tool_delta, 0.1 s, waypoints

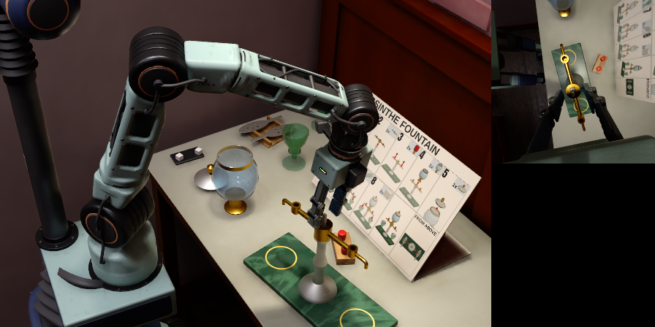R 162 974 1041, -11 99 13, 77 0 64, 47. Base. Camera 1222, 0 63 77, 100 0 0

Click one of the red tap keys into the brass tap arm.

R504526462500501501500
